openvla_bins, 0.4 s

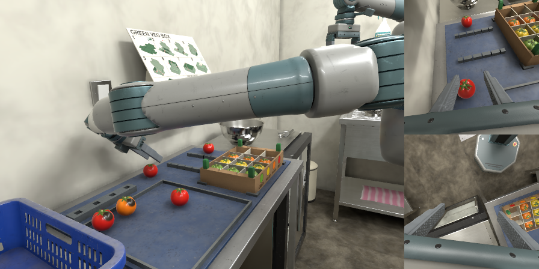R 548 -256 1012, 5 97 24, -89 15 -43, 128. L -187 85 970, 48 50 72, 79 10 -60, 58. Base. Camera 405, -5 -97 -24

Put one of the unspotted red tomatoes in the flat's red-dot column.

128 128 128 128 128 128 255 120 128 133 132 121 123 116 128 128 128
